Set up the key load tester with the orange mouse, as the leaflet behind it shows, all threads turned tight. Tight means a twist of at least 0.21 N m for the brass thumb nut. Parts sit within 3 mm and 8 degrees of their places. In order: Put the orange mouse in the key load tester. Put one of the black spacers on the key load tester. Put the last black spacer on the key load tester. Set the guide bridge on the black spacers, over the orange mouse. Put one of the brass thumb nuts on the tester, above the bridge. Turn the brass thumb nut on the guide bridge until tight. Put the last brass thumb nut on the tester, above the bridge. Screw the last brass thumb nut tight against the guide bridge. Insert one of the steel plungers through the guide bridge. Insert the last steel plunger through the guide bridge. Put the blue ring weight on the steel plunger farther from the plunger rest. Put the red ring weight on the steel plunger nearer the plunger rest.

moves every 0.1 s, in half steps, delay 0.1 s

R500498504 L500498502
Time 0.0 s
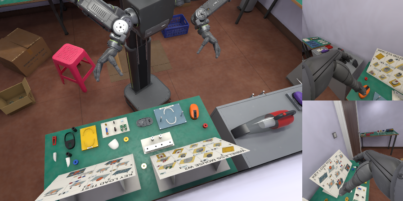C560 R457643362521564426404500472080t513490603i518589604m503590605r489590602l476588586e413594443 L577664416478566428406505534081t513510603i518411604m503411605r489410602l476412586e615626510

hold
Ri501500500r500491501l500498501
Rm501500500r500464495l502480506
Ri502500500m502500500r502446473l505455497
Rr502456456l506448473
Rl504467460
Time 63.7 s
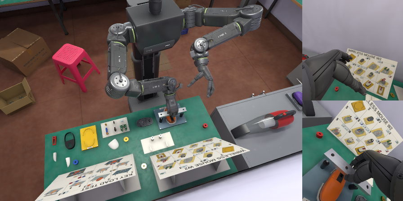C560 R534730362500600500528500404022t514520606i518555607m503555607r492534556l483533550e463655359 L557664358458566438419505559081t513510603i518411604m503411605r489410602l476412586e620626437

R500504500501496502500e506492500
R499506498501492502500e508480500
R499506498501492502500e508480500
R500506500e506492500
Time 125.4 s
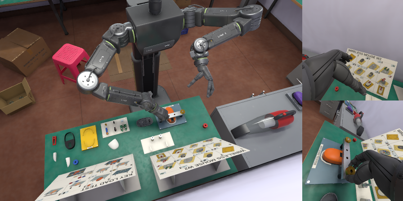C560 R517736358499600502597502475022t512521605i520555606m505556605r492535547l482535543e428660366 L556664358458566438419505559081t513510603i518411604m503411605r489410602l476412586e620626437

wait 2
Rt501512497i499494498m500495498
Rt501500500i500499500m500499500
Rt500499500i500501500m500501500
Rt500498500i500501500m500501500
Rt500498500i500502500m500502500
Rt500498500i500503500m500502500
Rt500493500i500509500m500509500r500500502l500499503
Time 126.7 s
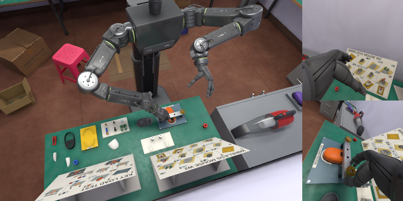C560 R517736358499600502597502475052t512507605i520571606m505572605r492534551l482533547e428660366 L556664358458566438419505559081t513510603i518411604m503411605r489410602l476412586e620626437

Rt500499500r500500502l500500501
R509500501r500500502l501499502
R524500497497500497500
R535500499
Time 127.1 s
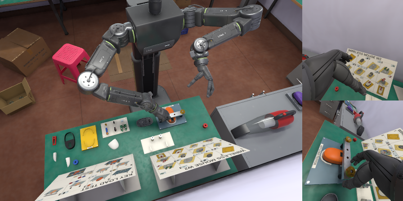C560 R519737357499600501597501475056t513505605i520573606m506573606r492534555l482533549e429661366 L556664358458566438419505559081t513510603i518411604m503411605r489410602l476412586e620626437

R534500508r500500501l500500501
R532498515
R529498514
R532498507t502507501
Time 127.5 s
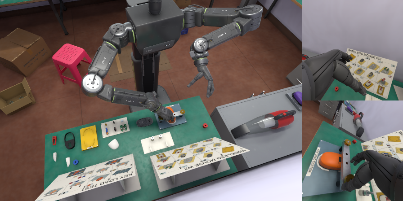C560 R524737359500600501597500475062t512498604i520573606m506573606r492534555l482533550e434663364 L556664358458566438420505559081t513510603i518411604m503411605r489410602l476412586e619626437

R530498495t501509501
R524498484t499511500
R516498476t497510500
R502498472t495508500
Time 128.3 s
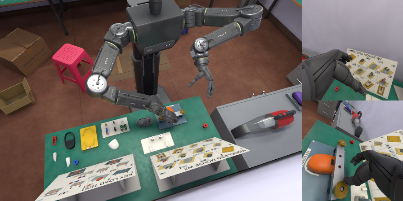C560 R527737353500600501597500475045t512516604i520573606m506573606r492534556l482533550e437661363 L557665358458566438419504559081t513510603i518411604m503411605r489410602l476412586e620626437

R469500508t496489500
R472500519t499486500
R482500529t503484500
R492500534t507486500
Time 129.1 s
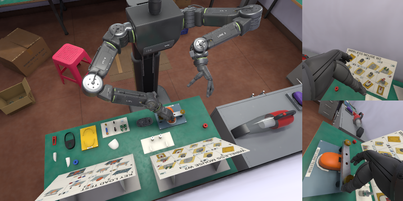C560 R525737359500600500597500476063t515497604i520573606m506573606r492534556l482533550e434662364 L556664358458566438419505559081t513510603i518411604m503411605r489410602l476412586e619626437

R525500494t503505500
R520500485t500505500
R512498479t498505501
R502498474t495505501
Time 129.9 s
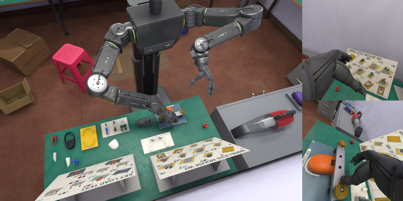C560 R527737353500600501597500475043t520517604i520573606m506573606r492534556l482533550e437661363 L557665358458566438419504559081t513510603i518411604m503411605r489410602l476412586e620626437

R464504507t486489499
R468504518t487483499
R475504527t493478499
R487502533t500477499
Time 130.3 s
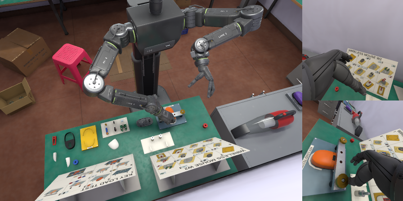C560 R523737355500600500597500476054t500506603i520573606m506573606r492534556l482533550e433661364 L556665358458566438420504559081t513510603i518411604m503411605r489410602l476412586e620626437

R502500533t505483499
R517500528t509491500
R526500517t508503502
R527500506t507509502e529502491
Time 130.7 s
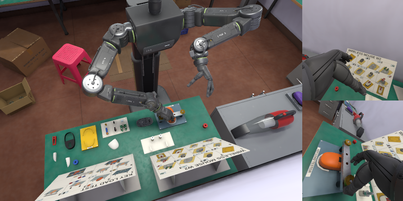C560 R526737359500600500597500476067t510494603i520573606m506573606r492534556l482533550e434663364 L556664358458566438419505559081t513510603i518411604m503411605r489410602l476412586e619626437

R525500494t504512502e526494490
R520500485t501513501
R514500477t498512501
R504500472t495511500
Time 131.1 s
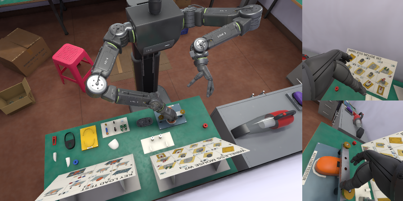C560 R529737357500600501597500475054t519506605i520573606m506573606r492534556l482533550e438663363 L557664359458566438419505559081t513510603i518411604m503411605r489410602l476412586e619626437

R493500471t492508500
R480500477t491503500
R471500486t492498500
R468500498t493494500
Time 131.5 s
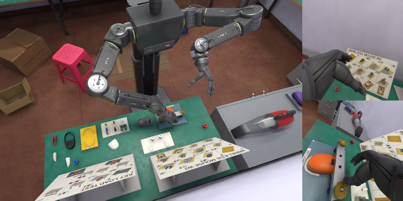C560 R527737353500600501597500475044t513517604i520573606m506573606r492534556l482533550e437661363 L557665358458566438419504559081t513510603i518411604m503411605r489410602l476412586e620626437

R469502508t496490500
R472502519t499486500
R481502527t503484500
R482500529t507484500
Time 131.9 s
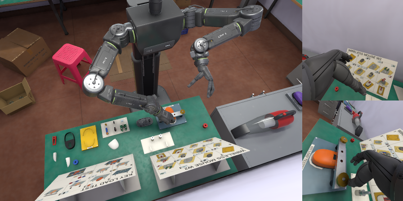C560 R523737354500600500597500476052t502509603i520573606m506573606r492534556l482533550e433661364 L556665358458566438420504559081t513510603i518411604m503411605r489410602l476412586e620626437

R481498525t511489500
R480498517t511495500
R486500509t505502501
R493500504t501506501
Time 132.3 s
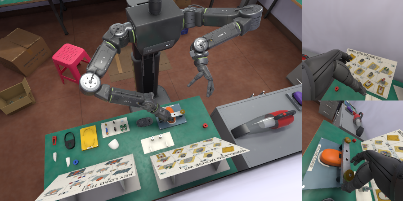C560 R520737357500600500597500476062t514499604i520573606m506573606r492534556l482533550e429662366 L556664359458566438419505559081t513510603i518411604m503411605r489410602l476412586e620626437

R496500501t499506501
Rt499504500
hold
hold
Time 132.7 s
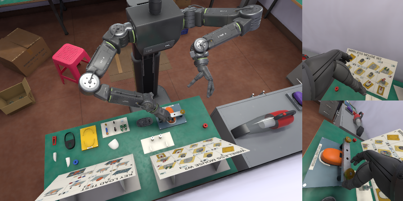C560 R519737357500600500597500476056t513505604i520573606m506573606r492534556l482533550e429662366 L556664358458566438419505559081t513510603i518411604m503411605r489410602l476412586e620626437

hold
R503498501
R506498498
R510498497
R512498498
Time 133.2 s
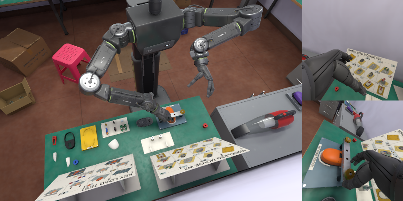C560 R520737357500600501597500476056t513505604i520573606m506573606r492534556l482533550e430662366 L556664358458566438419505559081t513510603i518411604m503411605r489410602l476412586e620626437

R513498500
R512498505
R511500509
R512500511t500504501
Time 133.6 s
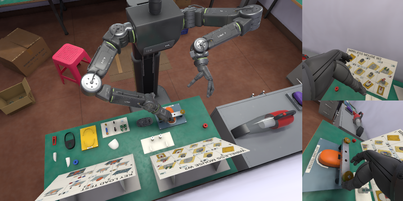C560 R522737357500600500597500476060t512501604i520573606m506573606r492534556l482533550e432662365 L556664358458566438419505559081t513510603i518411604m503411605r489410602l476412586e620626437

R512498511t501506501
R514498510t502508501
R515498508t503509501
R516498505t503511501
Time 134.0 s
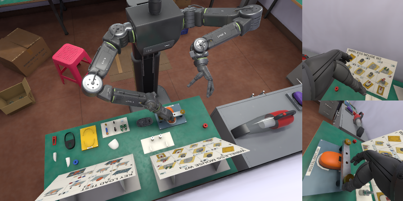C560 R524737358500600501597500476062t512499604i520573606m506573606r492534556l482533550e433663365 L556664358458566438420505559081t513510603i518411604m503411605r489410602l476412586e619626437

R518500503t502512501
R517500501t500513500
R516500497t498512500
R513498494t496510499
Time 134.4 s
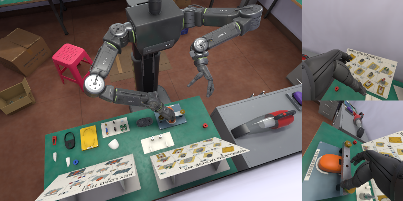C560 R526737359500600501597500475055t517505605i520573606m506573606r492534556l482533550e436664364 L556664358458566438419505559081t513510603i518411604m503411605r489410602l476412586e620626437

R510498493t495507499e513490494
R510498491t494503500
R507498489t493500500
R505500488t493498500
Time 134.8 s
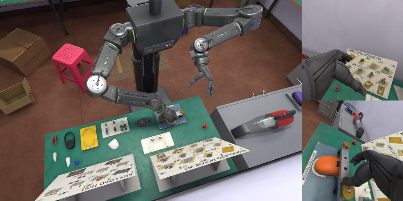C560 R529737357500600501597500475048t515513604i520573606m506573606r492534556l482533550e438663363 L557664358458566438419505559081t513510603i518411604m503411605r489410602l476412586e620626437

R500500487t494496500
R498500486t495494500
R496500487t495493500
R492500488t495492499
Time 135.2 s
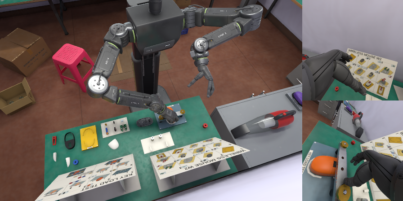C560 R529737354500600501597500475049t512511605i520573606m506573606r492534556l482533550e439662363 L557664358458566438419504559081t513510603i518411604m503411605r489410602l476412586e620626437

R488500489t496492499
R486500490t497491499
R485500492t498490499
R484500497t500489499
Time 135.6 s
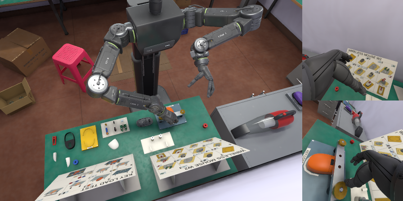C560 R528737352500600500597500476050t509510604i520573606m506573606r492534556l482533550e438661363 L557664358458566438419504559081t513510603i518411604m503411605r489410602l476412586e620626437

R483500499t501488500
R482500502t502488500
R482502503t504488500
R483502507t506489499
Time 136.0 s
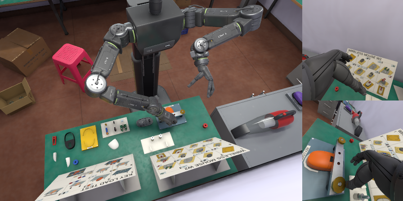C560 R526737351500600500597500476054t507507604i520573606m506573606r492534556l482533550e436661363 L557665358458566438419504559081t513510603i518411604m503411605r489410602l476412586e620626437

R485500511t507489499
R483500514t507489499
R484500516t508490499
R488500516t510493500
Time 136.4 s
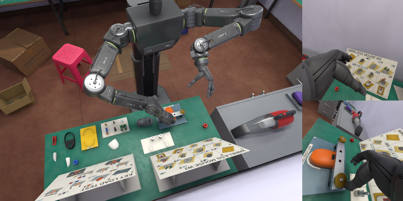C560 R524737352500600500597500476062t509499604i520573606m506573606r492534556l482533550e433661364 L556665358458566438420504559081t513510603i518411604m503411605r489410602l476412586e620626437

R494500514t507500500
R498500515t502505501
R500498515t497508501
R500498515t496508501
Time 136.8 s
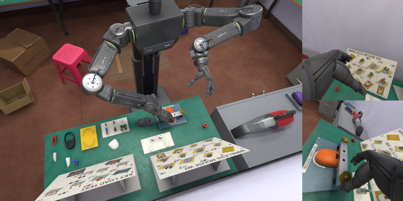C560 R522738355500600500597500476063t516497604i520573606m506573606r492534556l482533550e432662365 L556664358458566438419505559081t513510603i518411604m503411605r489410602l476412586e619626437

R504498513t497509501
R507500515t499509500
R509500514t501510500
R512498513t502511500
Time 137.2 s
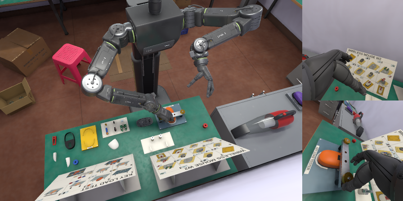C560 R523738357500600500597500476061t509499604i520573606m506573606r492534556l482533550e432662365 L556664358458566438420505559081t513510603i518411604m503411605r489410602l476412586e619626437

R516498510t505512501
R519498509t507513501
R523498507t508515501
R524498509t510517501
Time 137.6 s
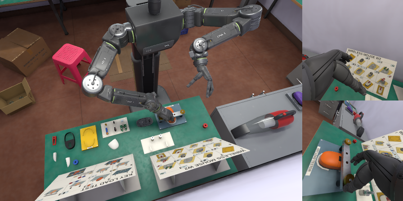C560 R523738358500600500597500476064t506497603i520573606m506573606r492534556l482533550e434663364 L555664358458566438420505559081t513510603i518411604m503411605r489410602l476412586e620626437

R501498504t511520500i500500499
Rt512523500
Rt505521499
Rt501518499
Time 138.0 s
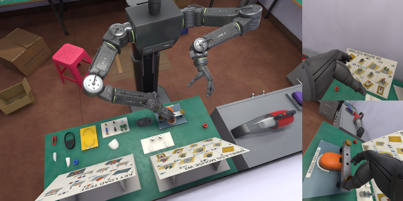C560 R524738359500600501597500476053t519507604i520573605m506573606r492534556l482533550e433663365 L557664359458566438419505559081t513510603i518411604m503411605r489410602l476412586e620626437

Rt497509499
Rt495503500
Rt494503500i500497501m500499500
R494498508498500501500t492497501i500494501m500495500
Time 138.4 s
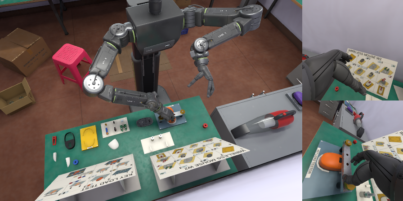C560 R524738359500600501597500476044t520517604i520573605m506573606r492534556l482533550e433663365 L556664358458566438419505559081t513510603i518411604m503411605r489410602l476412586e620626437

R483496520t492495501
R473496513t494494501i500497500m500497500
R464496492t495494500m500498499
R467498483
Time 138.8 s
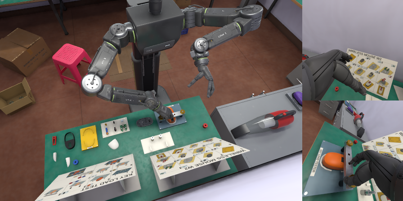C560 R521737360500600500597500475043t514512605i520568606m505569606r492534556l482533550e429663366 L557665358458566438420504559081t513510603i518411604m503411605r489410602l476412586e620626437

R476498484t499499500m500499500
R489498491
R494498495t501501500
hold
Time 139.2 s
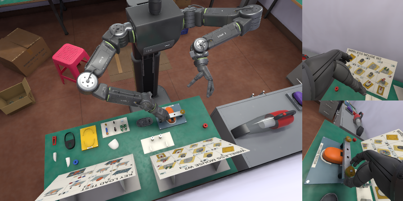C560 R517737357500600500597500476045t512511605i520568606m505568605r492534556l482533550e427662367 L556664358458566438419505559081t513510603i518411604m503411605r489410602l476412586e620626437

hold
hold
Rt500504500i500496500m500496500
Rt500505500i500495500m500495500
Ri500495500m500495500
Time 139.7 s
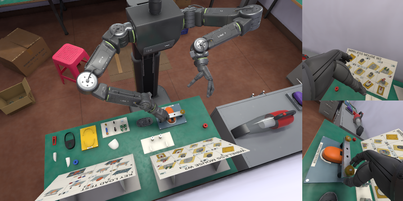C560 R517737357500600500597500476038t513514605i520565606m505565605r492534556l482533550e427661367 L556664358458566438419505559081t513510603i518411604m503411605r489410602l476412586e619626437

Rt500504500i500494500m500495500
Rt500504500i500494500m500495500
Rt500504500i500494500m500495500
Rt500504500i500494500m500495500
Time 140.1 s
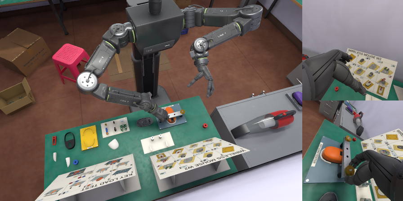C560 R517737357500600500597500476028t513518605i520559606m505559605r492534556l482533550e427661367 L556664358458566438419505559081t513510603i518411604m503411605r489410602l476412586e620626437

Rt500504500i500498500m500495500
Rt500504500m500494500
Rt500502499i499496499m500498499
Rt501511498i499491498m500495498r500500499l500500499
Rt501516495i499488497m499492496r500500497l500500498
R499500503500506500500t501517495l501500498
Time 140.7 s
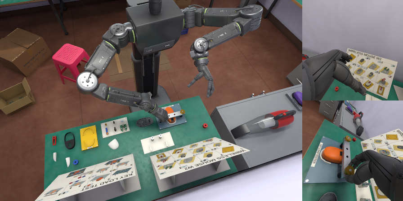C560 R517737357500600500597500476022t513521604i520557606m505556606r492534555l482533550e427661367 L556664358458566438419505559081t513510603i518411604m503411605r489410602l476412586e620626437

R499500503500520500500t502518494m500492496l501500498
R499500503499534498500i498488497m500492497r500500498l501500498
R499500503499542498500t503519494i497487496m500491497r500500498
R499498503500546500500t504520493m499490496r500500498l500500498
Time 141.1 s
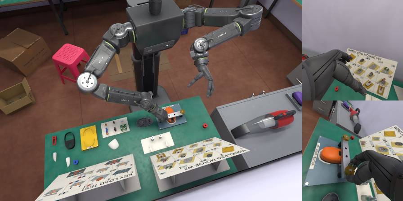C560 R517737357500600500591500459020t510522604i521556606m505556605r492534552l483533547e425666369 L556664358458566438420505559081t513510603i518411604m503411605r489410602l476412586e620626437

R501500502498546501500i497487496r499500498l500500498
R500500500498546501500t507520494r499500498e513524500
R498498501498546501500t509520494r500500498l500500498
R498498501500546500500
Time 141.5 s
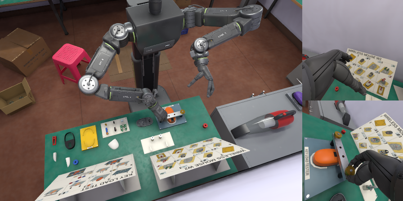C560 R517737357500600500578500437020t508522604i521555606m505555605r491534550l482533545e427671369 L556664358458566438419505559081t513510603i518411604m503411605r489410602l476412586e620626437

R498500501500546500500
R498498501500546500500t510521493r500501499l500501499
R498498501500546500500
R499498503500546500500t512521493
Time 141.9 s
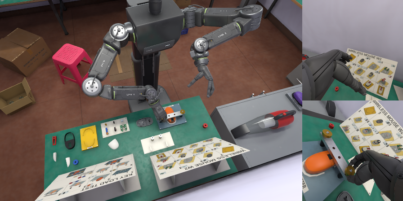C560 R517737357500600500557500418020t508522604i521555606m505555605r492534548l482534543e430675369 L557664358458566438419505559081t513510603i518411604m503411605r489410602l476412586e620626437

R499500503498546501500e536518493
R501498502498542501500t513522493i497487496r499501499l500501499e536508489
R501498502498528501500
R501498502t515522493i496486495
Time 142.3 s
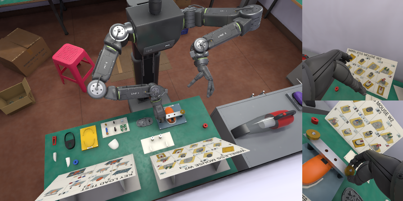C560 R517737357500600499532499405019t506523604i522555606m504554605r491535547l482535543e435677368 L556664358458566438419505559081t513510603i518411604m503411605r489410602l476412586e619626437

hold
Rt517522492r500501500
hold
Rt511515496i499490497m500497499
